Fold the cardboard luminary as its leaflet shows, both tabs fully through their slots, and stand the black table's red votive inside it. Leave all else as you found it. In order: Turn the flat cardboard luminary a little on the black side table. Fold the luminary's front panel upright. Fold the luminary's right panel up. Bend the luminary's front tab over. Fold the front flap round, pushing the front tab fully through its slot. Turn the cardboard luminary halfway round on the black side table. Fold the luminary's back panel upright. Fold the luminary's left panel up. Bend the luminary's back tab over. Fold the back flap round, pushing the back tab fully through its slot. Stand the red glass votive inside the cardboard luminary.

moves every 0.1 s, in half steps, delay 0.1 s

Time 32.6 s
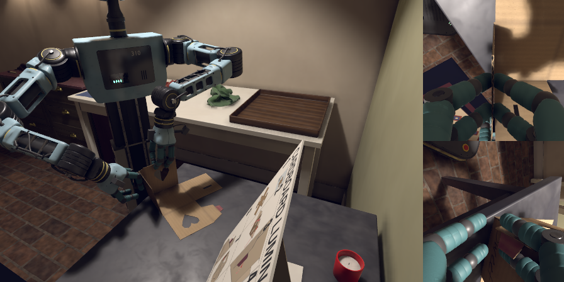C528 R435629411539580546551440561013t519485631i519514631m481514631r481486631e346571419 L454617427483598487556498417000t518505630i519494630m481493630r481505631e515550490

R512500500500482500500
R518498499500474500500 L501512504500500498500
R520500498500470500500
R522498496500468500500 L499512504
R522500496500464500500 L499512504499500496500
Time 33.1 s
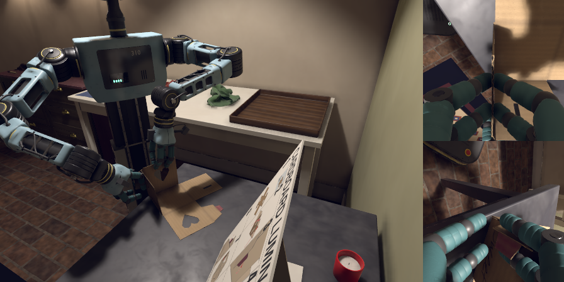C528 R437629411533580551542439567013t519485631i519514631m481513631r481486631e351571417 L454617427484598486556498417000t518505630i519494630m481493630r481505631e515550490

R521500494498460500500 L499512506497500496500
R521498492498462500500 L497512507
R522498490498472500500m500501500 L497512507497500496500
R524500487500488502500i500500499 L499512506497500496500
R522500488500504502500
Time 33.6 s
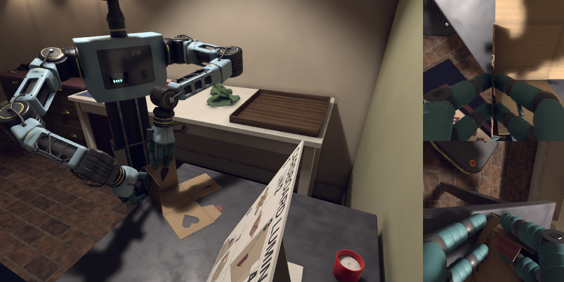C528 R441629409520580557526440575013t519485631i519514631m481513631r481486631e364571416 L454617428485598484556495417000t518505630i519494630m481493630r481505631e515549490

R516500489500516502500
R513500491498524500500
R511500494498528500500m500501501
R509500496500534500500
R508500499500536500500
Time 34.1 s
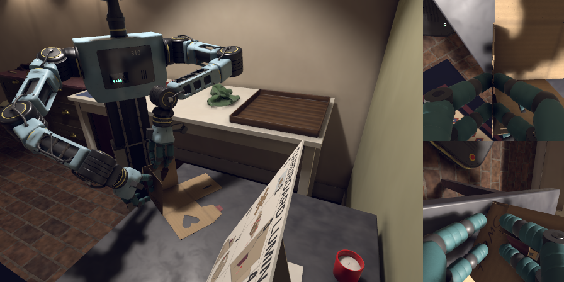C528 R444629407526580554534440572013t519485631i519514630m481514631r481486631e366571417 L454617428486598483556494417000t518505630i519494630m481493630r481505631e515549490

R506500499500538500500i500500501
R506500499500538500500e461498499 L502512502502500502500
R506500499500536500500m500499500 L504512497505500503500
R506498497500532498500 L505510495509500504500
R501498496500528498500 L507510493509500506500
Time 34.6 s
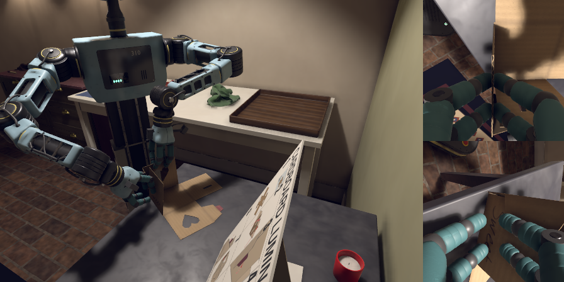C528 R445629407538580546551440562012t519485631i519513631m481514631r481486631e359571417 L454617428485598484556495417000t518505630i519494630m481493630r481505631e515549490

R497498496502526498500 L507512495509500504500
R493500497502530500500 L506512497509500504500
R494500499500534500500m500501500 L504512497
R494500501500536500500i500502501
R499500504500534500500i500502500
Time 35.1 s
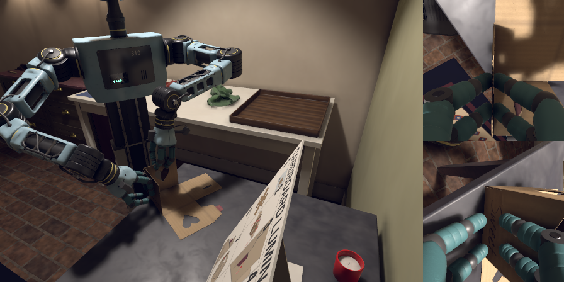C528 R445629405547580538562440550012t519485631i519513631m481514631r481486631e352571417 L455617427482598489556501417000t518505630i519494630m481493630r481505631e515550490

R501500504500532500500 L502512502502500502500
R501500506500528500500
R503500506500522500500
R503500506500516500500 L500512502502500500500
Ri500505502 Lr500474483
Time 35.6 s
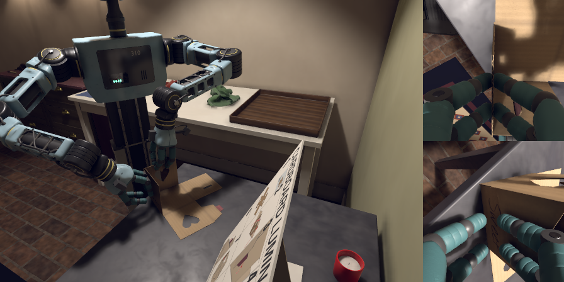C528 R444629406553580528570440538010t519485631i519511630m481514631r481486631e346571419 L455617426481598490556502417000t518505630i519494630m481493630r481505631e515551490

R500500502
R491500494i500506502
R479500486i500507502
R479500486i500506502
R484500489i500501501
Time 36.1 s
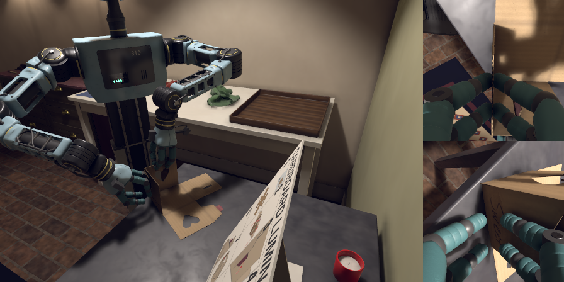C528 R443629405554580526571440535015t519485631i519516632m481514631r481486631e344571419 L455617426481598490556502417000t518505630i519493630m481493630r481505630e514551489

Ri500498500
Ri500497499
hold
hold
R486498492
R473496485 L500510502
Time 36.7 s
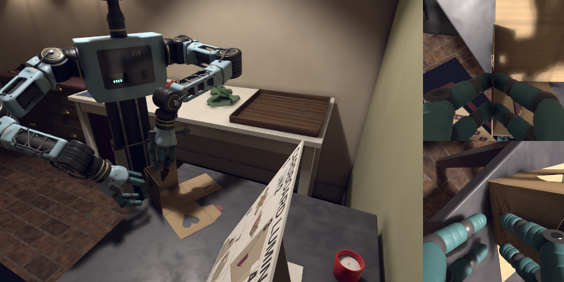C528 R441629404554580526572440535013t519485631i519515631m481514631r481486631e343570419 L455617426481598490556502417000t518505630i519494630m481493630r481505630e514551489

R446496474500498500500 L498500502502496500500e497492496
R427498469500496500500 L496492499502488500500
R412500466500494500500e455482511 L491488494500470500500
R409502468500492500500e456480512 L483486487500450500500
R418502477500492500500 L478486482500432500500
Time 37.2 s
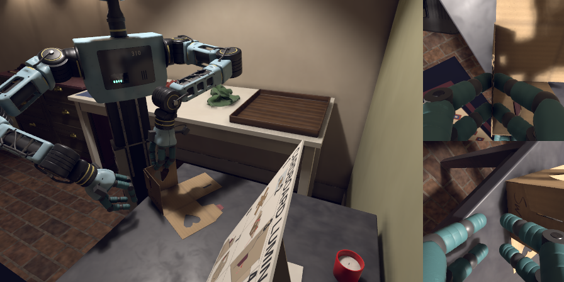C528 R432629399554580527571440536013t519485631i519515631m481514631r481486631e336569421 L455617426482598490560503420000t518505630i519494630m481493630r481505630e514549489

R432504484500492500500 L473490477500418500500
R456504492 L476494470500410500500
R477502496 L479498465500406500500
L485500462498402500500
L491500461498402500500e457496467
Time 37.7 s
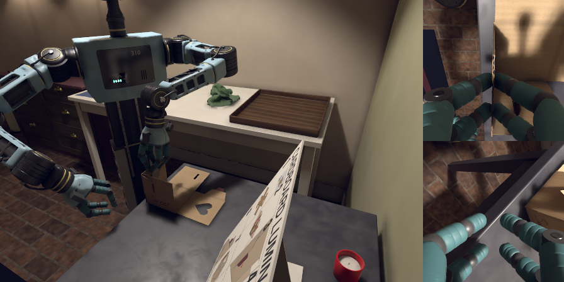C528 R419630395553580530569439539013t519485631i519515631m481514631r481486631e330566423 L450615421489598483592503460000t518505630i519494630m481493630r481505631e509548484

L496498460498402500500e453496466
L500498459498402500500e449496465
L507498460498402498500
L511498461498402498500
L517498462500402500500
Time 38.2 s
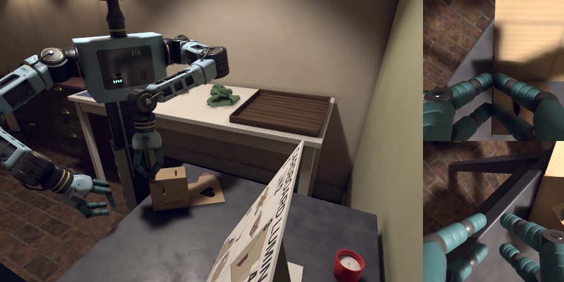C528 R419630395553580530569440540013t519485631i519515631m481514631r481486631e330566423 L450615412502598480597502523000t518505630i519494630m481493630r481505630e500547478

L524498465500402500500
L529498468498402500500
L534500473498402500500e455504480
L536500477498402498500
L539498480498402498500
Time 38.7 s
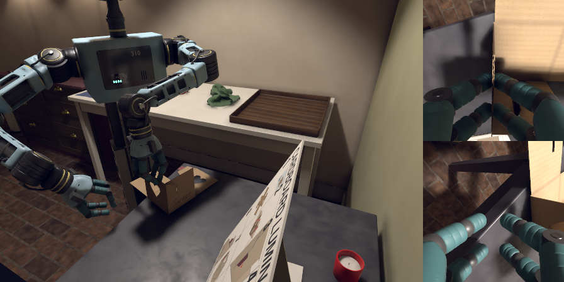C528 R419630395553580530569440540013t519485631i519515631m481514631r481486631e330566423 L454615405514598486563502578000t518505630i519494630m481493630r481505630e492549474

L542498486498404498500
L543498492498404500500
L547500499500404500500
L545500504500404500500
L544500508500410500500
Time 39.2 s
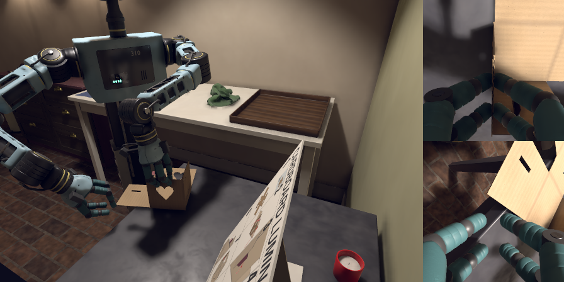C528 R419630395553580530569440539013t519485631i519515631m481514631r481486631e330566423 L462615402520598497504502600000t518505630i519494630m481493630r481505630e485550472

L539502511500418498500e480504494
L529508511500436498500
L520514510500456498500
L514512508500474498500
hold
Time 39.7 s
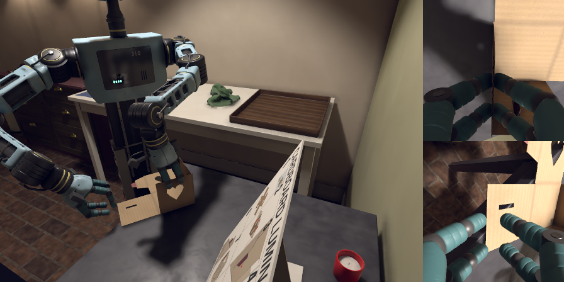C528 R419630395553580530569440540013t519485631i519515631m481514631r481486631e330567423 L469616403519598508454502589000t518505630i519494630m481493630r481505630e483551471

hold
L501500504498500500500
hold
hold
hold
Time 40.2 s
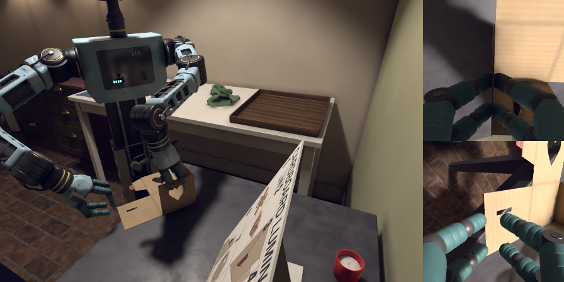C528 R419630395553580530569440540013t519485631i519515631m481514631r481486631e330567423 L470617403520598509450502586000t518505630i519494630m481493630r481505630e482552471

Lt500489494i499520488m499521488r499480488
Lt500496499i500507497m500507497r500493497
Lt500501500i500499500m500499500r500501500
Lt500503500i500497500m500497500r500503500
Lt500505500i500495500m500495500r500505500
Lt500509500i500491500m500491500r500510500
Lt500508500i500493500r500510500
Lm500496500r500506500
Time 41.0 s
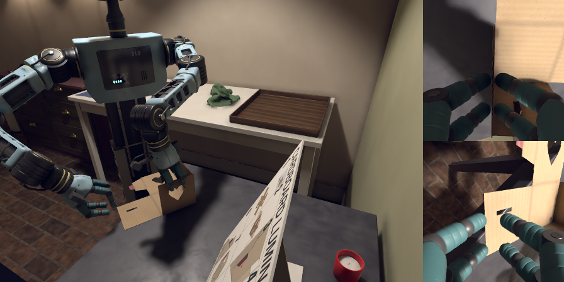C528 R419630395553580530569440539013t519485631i519515631m481514631r481486631e330567423 L469617403519598508450503587006t518511631i519488631m481488631r481510631e482552471

L501498506t500502500i500499500
hold
hold
L501496504
L501492504
L501478504
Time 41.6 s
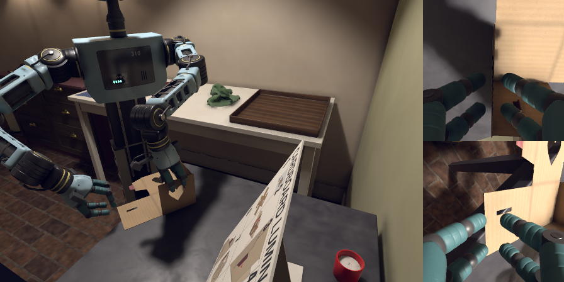C528 R419630395553580530569440539013t519485631i519515631m481514631r481486631e330567423 L469617403519598508450503587016t518516631i519484631m481484631r481516631e483552471

L500464508502504502500
L497458515504518501500
L490458524509538502500
L484466534511558504500
L479470541516574507500
